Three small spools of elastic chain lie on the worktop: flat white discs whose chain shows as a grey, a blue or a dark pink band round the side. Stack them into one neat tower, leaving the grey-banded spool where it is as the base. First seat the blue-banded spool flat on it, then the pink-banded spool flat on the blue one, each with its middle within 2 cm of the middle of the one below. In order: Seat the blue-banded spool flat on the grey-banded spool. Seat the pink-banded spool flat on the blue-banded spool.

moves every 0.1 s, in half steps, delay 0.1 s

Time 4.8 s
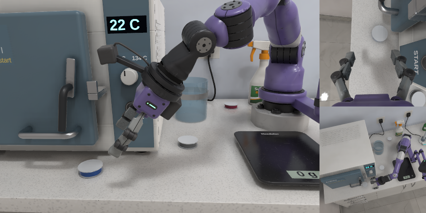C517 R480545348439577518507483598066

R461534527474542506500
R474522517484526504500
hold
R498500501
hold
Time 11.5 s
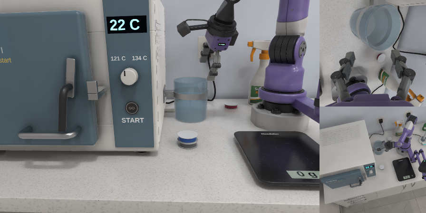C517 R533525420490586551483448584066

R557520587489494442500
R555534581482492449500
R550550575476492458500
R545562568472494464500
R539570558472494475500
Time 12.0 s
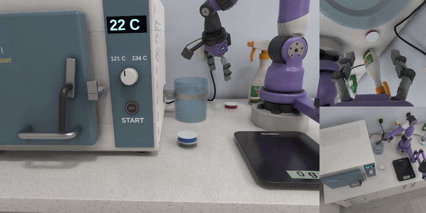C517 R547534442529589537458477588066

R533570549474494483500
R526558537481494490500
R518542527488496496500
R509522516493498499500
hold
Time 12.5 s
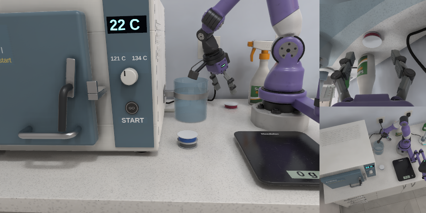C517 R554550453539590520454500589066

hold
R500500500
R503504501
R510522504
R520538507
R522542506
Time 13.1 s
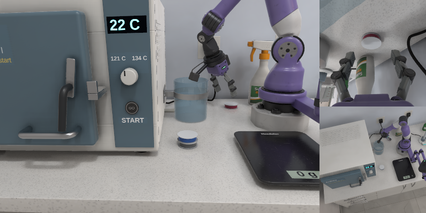C517 R555552454539590520453500588066

R520538507
R513528505
R508516503502500499478
R503508503
R503504501
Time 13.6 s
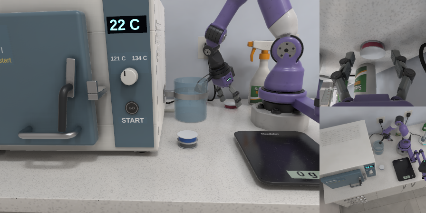C517 R560561455539590520453500588066

hold
R500502500
hold
hold
R500500500500500500495
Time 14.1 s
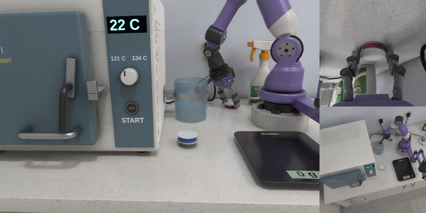C517 R560561456539590521453500588047

hold
hold
R490472491500486500500
R478440483500472500500
R475418471500458500500
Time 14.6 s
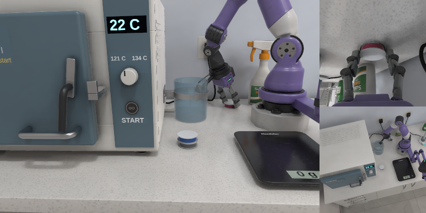C517 R559559455538590523450500586046

R480410461499446498500
R483412448499436498500
R483420438499430498500
R481434428497426499500
R480450420497424497500
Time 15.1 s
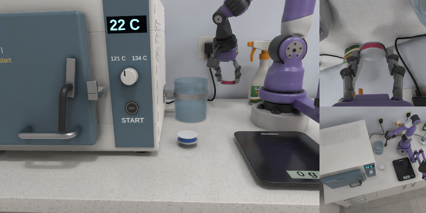C517 R553536443521590539413499549046

R474468414498422496500
R466486410499420498500
R459504409499420498500
R452516409497418499500
R448528413497418499500
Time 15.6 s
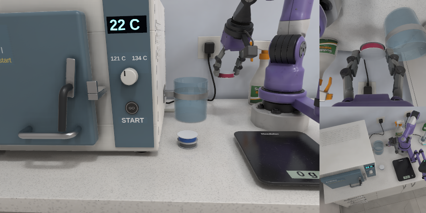C517 R545529419490589544403500477046

R444538415497420499500
R442544416496424502500
R441546418496428502500
R441546423498436501500
R444544430498444501500
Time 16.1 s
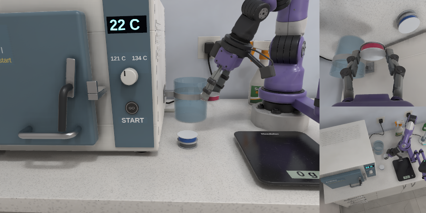C517 R529539397464590526442501418046

R455536443496458502500
R467526455496474502500
R481514473498486501500
hold
hold
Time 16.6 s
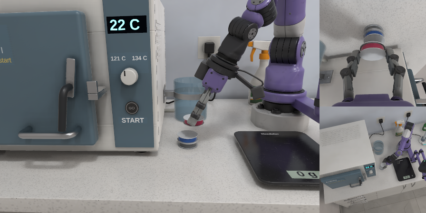C517 R519548383458590513472500404046

hold
R490512502
R482524503
R486526503
R493522503
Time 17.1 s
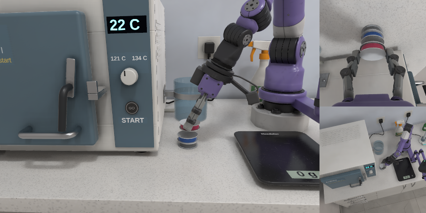C517 R516551383458590512472500404046

R496516502
R498508501
R500506500
R500504500500500500519
hold
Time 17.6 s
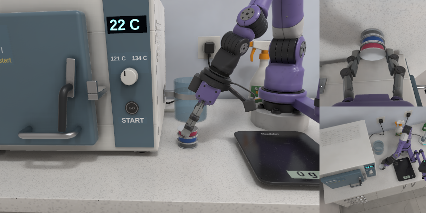C517 R515554384458590512472500404046

hold
hold
hold
hold
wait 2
R509480496
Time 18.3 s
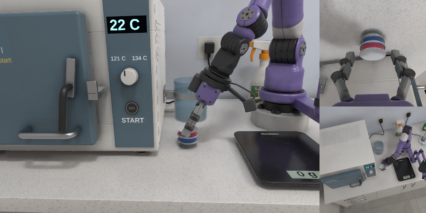C517 R515554384458590512472500404065

R519456494500500500516
R527438491
R533430491
R535430490
R531438492
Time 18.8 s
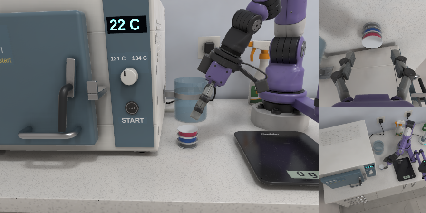C517 R521542382457590512472500404065

R523452493
R517466495
R509480496
R504494498
hold
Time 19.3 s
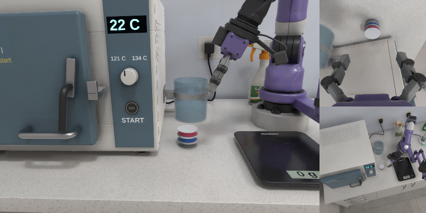C517 R527530380457590512472500404081

hold
hold
hold
hold
hold
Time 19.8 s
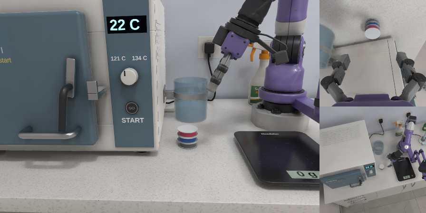C517 R527530380458590512472500404081

hold
hold
hold
hold
hold
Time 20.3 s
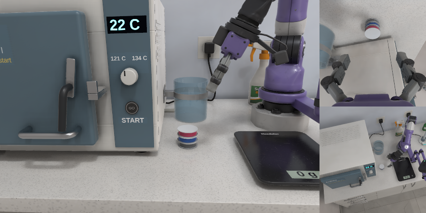C517 R527530380458590512472500404081

done
